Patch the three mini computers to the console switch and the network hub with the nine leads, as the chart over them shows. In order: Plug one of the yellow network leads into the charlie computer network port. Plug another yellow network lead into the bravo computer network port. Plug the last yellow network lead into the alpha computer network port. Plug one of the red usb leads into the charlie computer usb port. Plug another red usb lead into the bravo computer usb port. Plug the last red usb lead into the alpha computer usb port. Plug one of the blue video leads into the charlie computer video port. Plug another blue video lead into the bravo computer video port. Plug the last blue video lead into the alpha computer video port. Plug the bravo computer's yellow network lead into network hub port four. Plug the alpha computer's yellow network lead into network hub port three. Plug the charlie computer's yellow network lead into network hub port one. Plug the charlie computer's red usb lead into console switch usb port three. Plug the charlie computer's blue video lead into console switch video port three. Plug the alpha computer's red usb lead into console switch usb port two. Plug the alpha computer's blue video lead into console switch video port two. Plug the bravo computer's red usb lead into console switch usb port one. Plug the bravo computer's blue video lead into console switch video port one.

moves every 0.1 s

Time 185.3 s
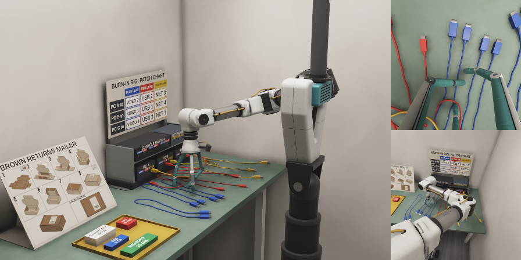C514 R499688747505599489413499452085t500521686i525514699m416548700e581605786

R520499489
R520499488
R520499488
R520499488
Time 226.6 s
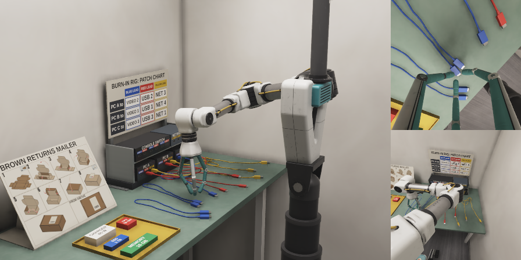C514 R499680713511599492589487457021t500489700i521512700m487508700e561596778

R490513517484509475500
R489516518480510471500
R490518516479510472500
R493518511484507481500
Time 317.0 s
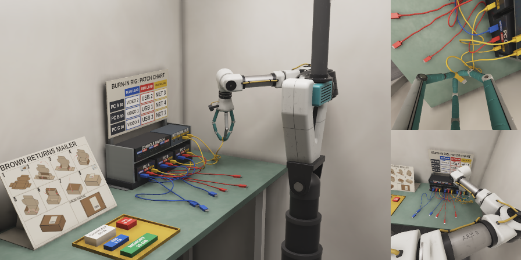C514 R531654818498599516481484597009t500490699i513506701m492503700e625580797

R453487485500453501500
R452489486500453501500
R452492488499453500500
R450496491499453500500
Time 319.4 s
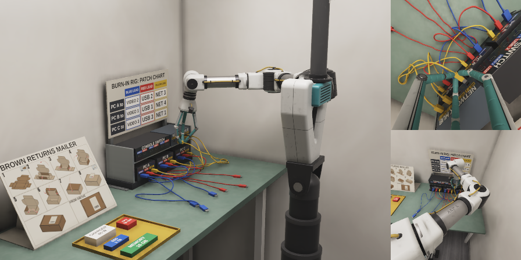C514 R485658819485599502407485534009t500490699i513505701m492503700e586583793

R499499501494506501500
R500499500496504501500
hold
R501498498
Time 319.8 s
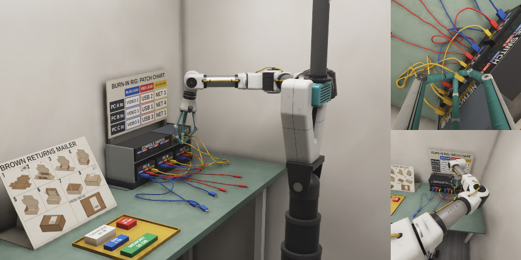C514 R485658819484599498409486538009t500491699i513505701m492503700e585583792

hold
hold
R499498499499500500500
R498498500499501501500
R497498501
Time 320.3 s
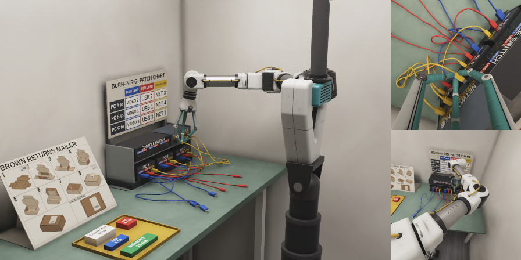C514 R485658819483599497409486539009t500491699i513505701m492503700e585583792

R497498501
R496498501500500500500
R496499501
R496499501502500504500
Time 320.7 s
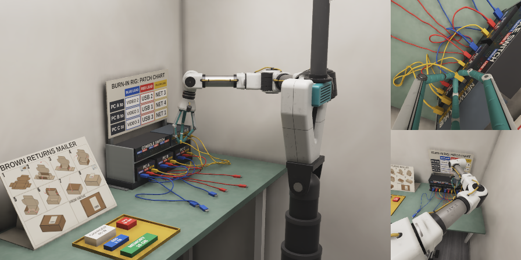C514 R483658820483598497409486539009t500491699i513505701m492503700e583583792

R498499500504500507500
R500499500504500507500
hold
hold
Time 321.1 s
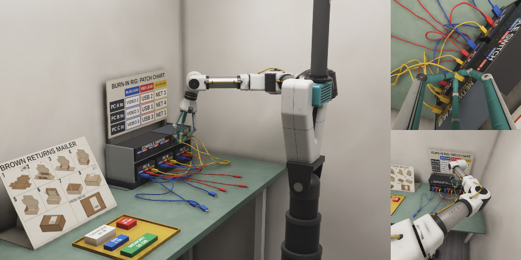C514 R482658821477597501410478538009t500490699i514504701m492503700e588584793

hold
hold
Rt500511498i489501496m504500499
Rt500518496i484501494m506500499
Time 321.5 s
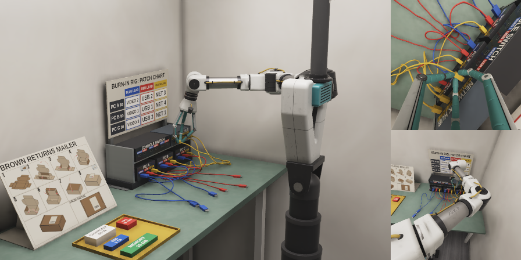C514 R482658821476597501410478538009t500490699i514504701m492503700e588584793

Ri480502493m508500499
Ri476498491m511497497
Ri474493490m515493495
Ri475491490m518490493
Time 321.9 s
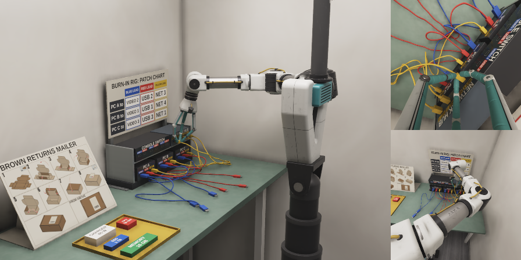C514 R483658821477597500410478538009t500495699i513510701m491507701e588584793

Ri476489490m520487490
hold
hold
R498499500504501506500
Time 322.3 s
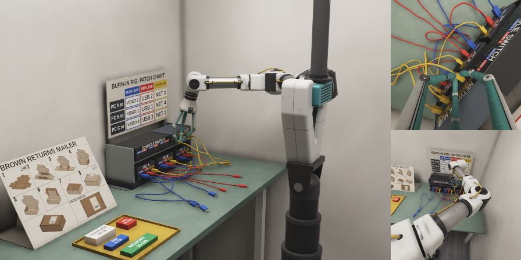C514 R483658821477597500410478538007t500495699i513509701m492502700e588584793

R496499501508501512500
R494498502508500512500
R492497504505500509500i490494497m504504500
R489497505i485492495m505506500
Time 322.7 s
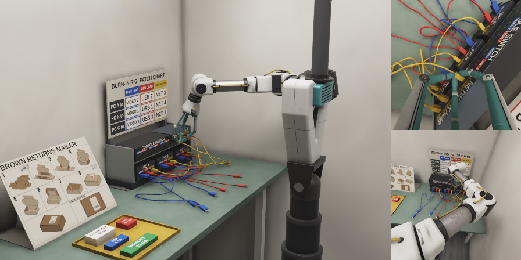C514 R482658821467594507413467537008t500493700i514507701m492501700e595586795

R488498505501500503500i480490493m508509500
Ri476490491m510509499
Ri474492490m513508497
R493499502i473495490m515507495
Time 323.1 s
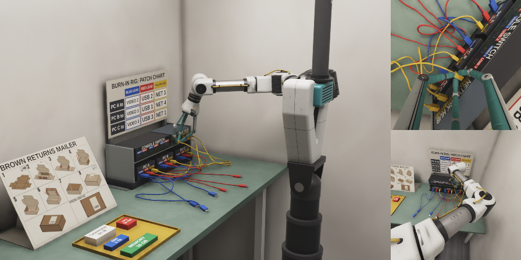C514 R481658822466594507413466536009t500491700i513504701m492504701e594586794

R495499501
R497499500
R498499499
hold
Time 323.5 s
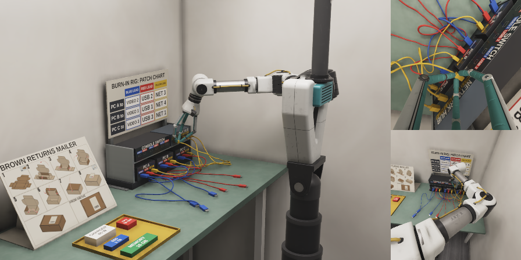C514 R481658822466594508414465536009t500493700i513507702m492506700e595587795

R497499500
hold
hold
Rt500492500i507504500m496502500
Rt500487500i511506500m495503500
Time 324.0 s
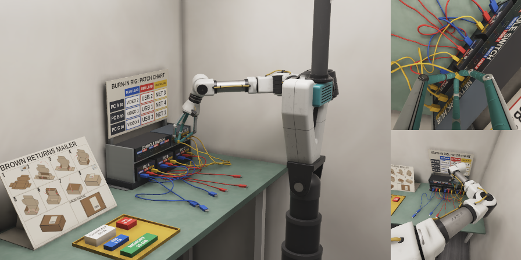C514 R481658822465593508414464536013t500490699i515508701m490507700e596587795

Rt500487499i513508500m493504500
Rt500489500i506503500
Rt500494502i496498500m496507502
Rt500499503i493496500m497510503
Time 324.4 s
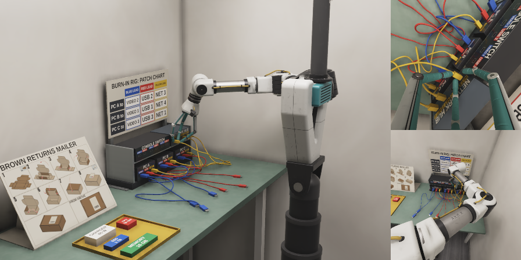C514 R480658822464593508414464536023t500485698i521512702m488506700e596587795

Rt500503502i494497500m498512504
Rt500503501i497498500m499512504
Rt500504501m501511503
Rt500504501m503507500
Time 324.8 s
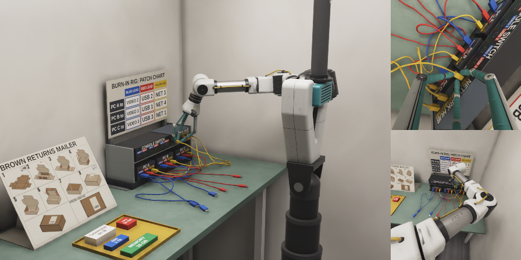C514 R481658822464593508414464537019t500489700i517509702m488511704e596587795

Rt500504501m505503497
Rm504500495
Rt500502499m501497496
R498499498t500502498m500494496
R501494497t500501497m499492498
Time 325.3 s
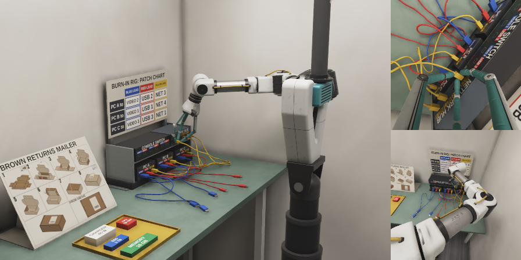C514 R481658822465593508414464536016t500489700i517509702m491508698e596587795

R506487494t500502496m498493500
R516473489500498500500t500501497m499500503e518486505
R526462484500495500500t500500499m500504502e528483506
R523468486500494500500t500499502i501501499m499505501
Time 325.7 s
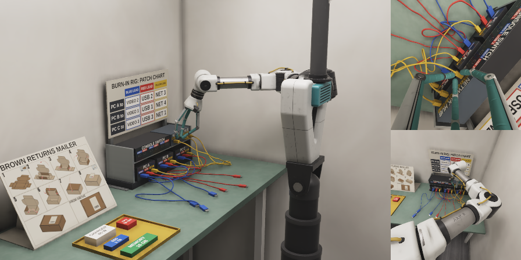C514 R485651819464593507413464535015t500490697i517509702m489505700e601583796

Rt500499503
Ri502502498m498501500
R500499499500500499500
Rm499500500
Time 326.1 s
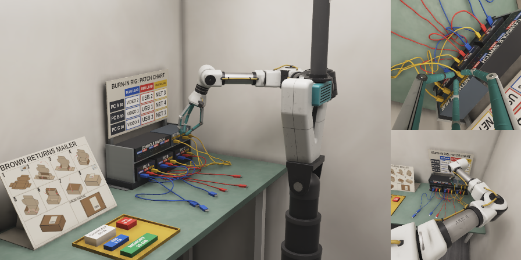C514 R488647818464593506412464531018t500489699i519511700m488507700e605581797

hold
hold
R499498499500501500500
R501497498500500500500
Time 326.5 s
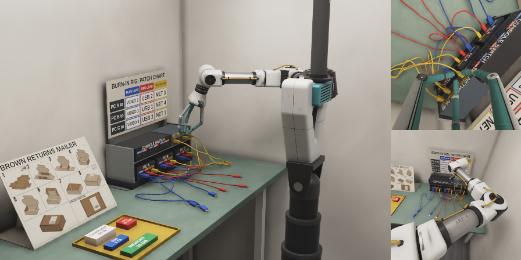C514 R488647818465593506412465532019t500489699i519511699m487508700e605581797

R514491492500486499500
R530486485500469497500
R539487482501454496500
R539493482501448495500
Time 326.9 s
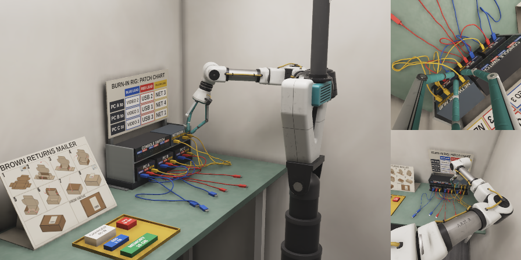C514 R496644814467594497406467506019t500489699i519511699m487508700e610580797

R535499483502446495500
R533503483502446495500e501496501
R532505482503446495500
R532506482504446496500
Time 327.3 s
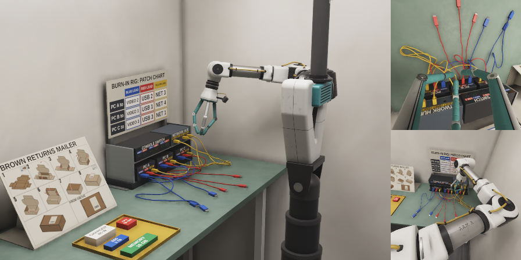C514 R508645807479596482420473447019t500489699i519511699m487508700e613579797

R532508482505446497500
R532511483505446498500
R532512482505446498500e504501500
R531514482506446499500
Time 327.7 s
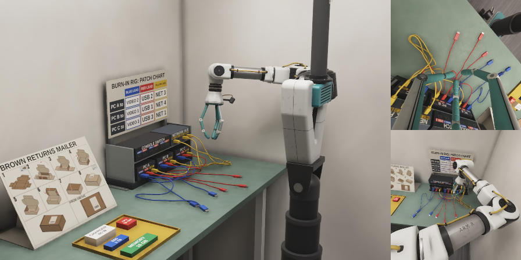C514 R520649801495598479467479408019t500489699i519511699m487508700e614579797

R530515482506446500500
R530517482505446501500
R530518482505447502500
R530520482504447502500
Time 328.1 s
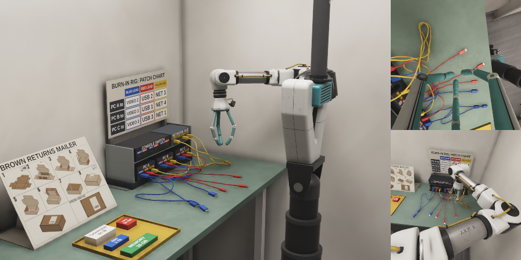C514 R531655796505599486529485405019t500489699i519511699m487508700e619580797

R528522483504447503500e523501498
R527525484503446504500
R525528486503446505500
R524532486502448505500
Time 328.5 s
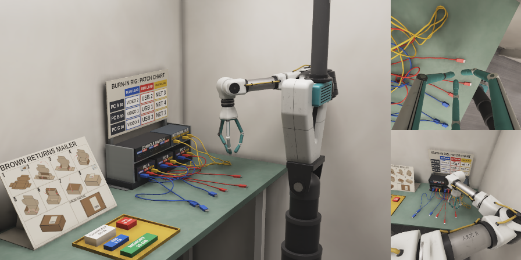C514 R541664792507600495580491441019t500489699i519511699m487508700e627581796

R520535489501457504500
R515536491500467503500
R508530495500480502500
R504522496
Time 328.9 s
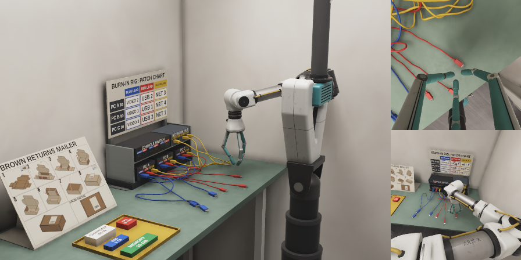C514 R546676789505600498598495481019t500489699i519511699m487508700e633584795

R501511498
hold
R501500499
hold
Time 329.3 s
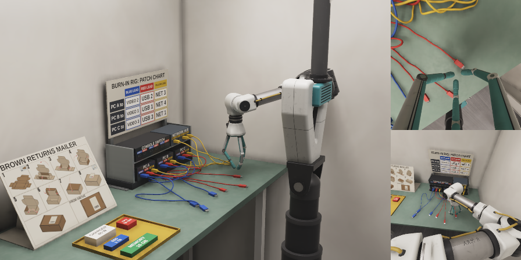C514 R547679789504600498598496483019t500489699i519511699m487508700e633585795

hold
R498502504
R495507509500499500500
R494515514
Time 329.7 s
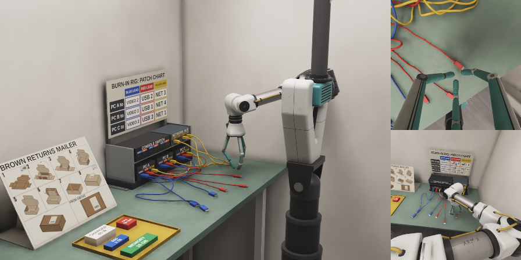C514 R546680790504600498598496483019t500489699i519511699m487508700e632585795

R493522515
R496525511501499500500
R498524506
R499518501
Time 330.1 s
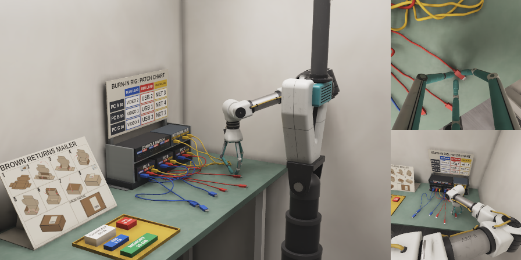C514 R544688795505600498599495485019t500489699i519511699m487508700e629588795

R500511500
hold
hold
hold
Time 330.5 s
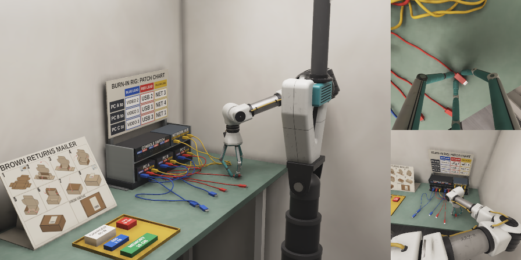C514 R544691795504600499599496485019t500489699i519511699m487508700e628589795

Rt500502500i490494500m508496500
hold
hold
Rt500503500i489494498m509495498
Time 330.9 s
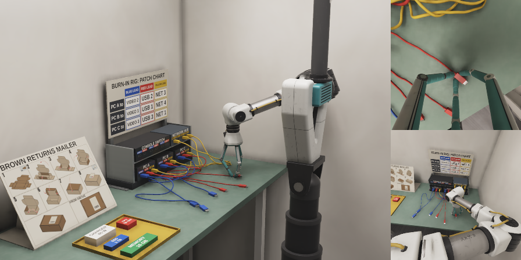C514 R544691795504600499599496485013t500490700i515508701m490505701e628589795

R500500499t500505499i485492496m513493496
Rt500506499i480490495m517492495
Rt500507498i478490493m521491493
Rt500509497i476489490m524492490
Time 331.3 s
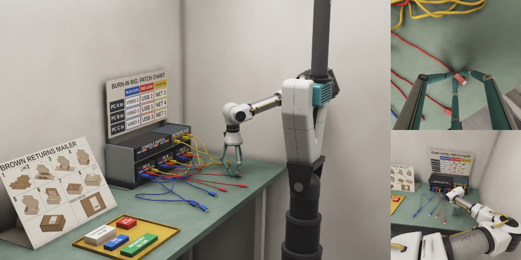C514 R544691795504600499599496485011t500490700i514507702m490503701e628589795

Rt500510496i476490491m525494490
hold
hold
R500495498t500501500i495498498m505500498
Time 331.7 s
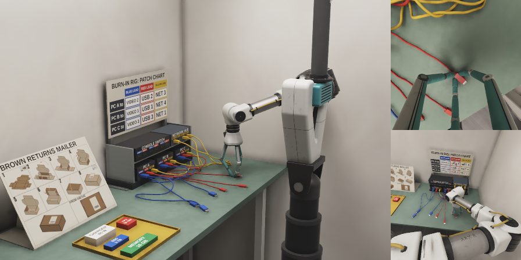C514 R544691795504600499599496485010t500491700i513507701m491503701e628589795

R499488498i491496495m508501496
R496475499500502500500t500502499i488495494m511501494
R492464499500506500500t500504498i485494493m515500493
R487458499500518500500t500505498i480492492m518498493e497488502
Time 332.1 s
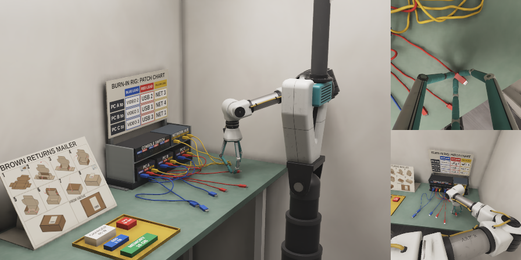C514 R543685795504600499598496482011t500491699i515507700m491505699e629588795

R482457499500530500500t500505498i477491491m521496493e491487503
R480462498500541500500
R480467498500546500500
R480472499500547500500
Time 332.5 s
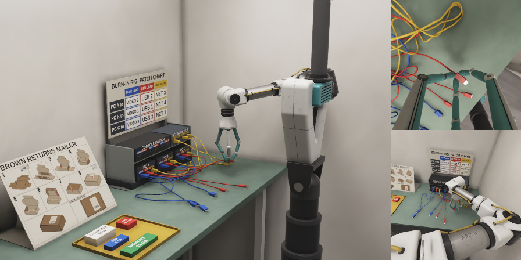C514 R537672795503600497583496444011t500491699i515507700m491505699e625584796

R480474499499547500500
R479476499500547500500
R478477498500547500500
R477479498500546500500
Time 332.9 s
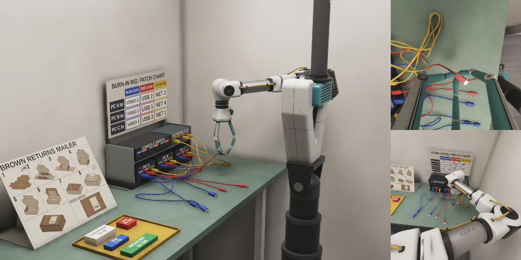C514 R529664795501600496540496408011t500491699i515507700m491505699e620584797

R476480498500546500500
R475481498500547500500e481495501
R474482498500547500500e480497500
R473483498500547500500e479496500
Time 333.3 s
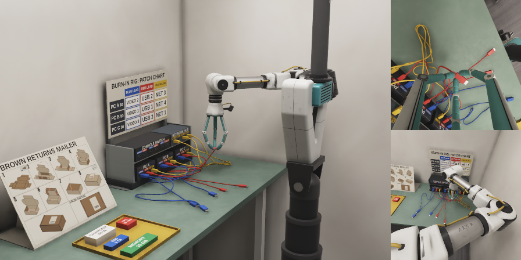C514 R520657795499600496486495401011t500491699i515507700m491505699e613583797

R473485498500547500500
R472486499500547500500
R472487499501547501500
R471489500501546501500
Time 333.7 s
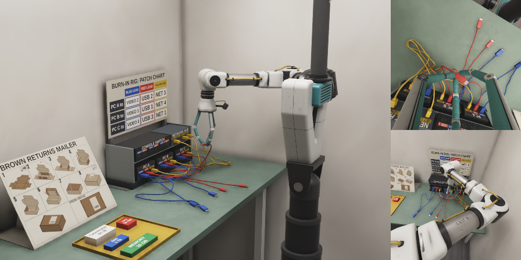C514 R511653795497600497436495424011t500491699i515507700m491505699e605582797

R471492501501546500500
R470495502500546500500
R469497503500547500500e471502494
R469500504500548501500e471500494
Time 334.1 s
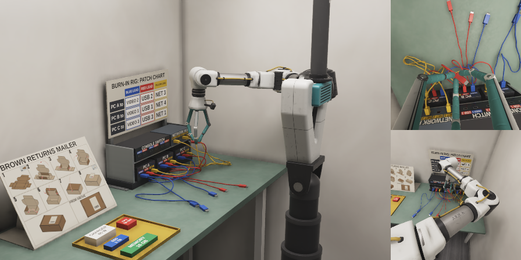C514 R500651796496600499405496469011t500491699i515507700m491505699e595583795

R468503506501548501500
R466508510501544501500
R464512513500537500500
R464514515500524500500
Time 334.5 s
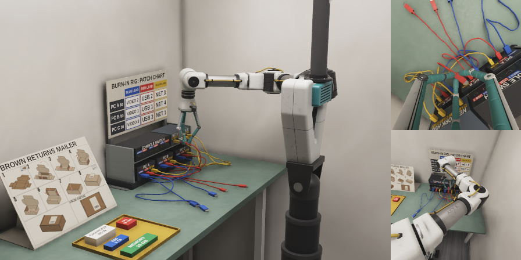C514 R488654800496600502402495521011t500491699i515507700m491505699e583584792

R467513514500513500500
R475509511
R484504508
hold
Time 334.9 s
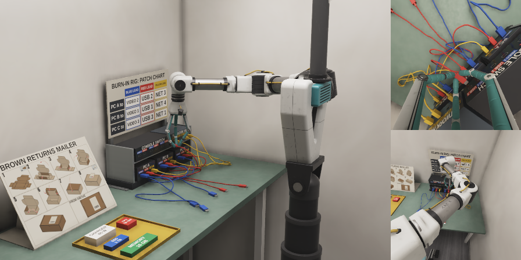C514 R479658805497600502405496532011t500491699i515507700m491505699e572586787

R498499501501500501500
hold
hold
hold
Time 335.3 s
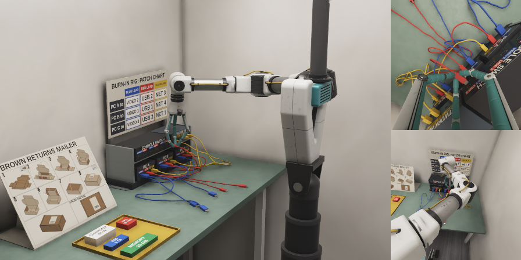C514 R478658805496600502405495532011t500491699i515507700m491505699e572586787

R499499499498503499500
R498499500496506497500
R497499501495508496500
R498499501496508496500
